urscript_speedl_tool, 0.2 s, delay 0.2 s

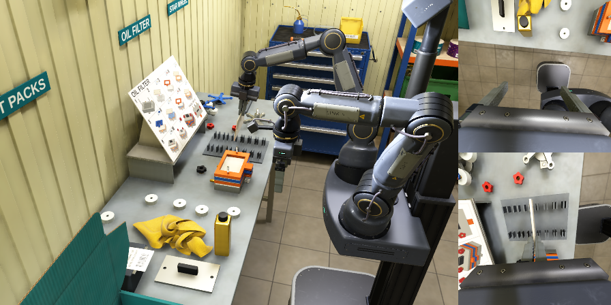R 65 734 1468, -11 99 3, 96 11 -25, 3. L 154 627 872, 0 100 0, 24 0 97, 110. Base. Camera 918, 1 54 84, 100 -2 0

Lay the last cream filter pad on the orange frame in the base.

speedl(in_tool([-0.122, 0.017, -0.033, 0.68, 0.18, 0.05]), a=5) # right
rq_move(254) # right
speedl(in_tool([0.002, -0.001, 0.001, 0.00, 0.00, 0.00]), a=5) # left
rq_move(0) # left
set_base([0.000, 0.000, 0.00])
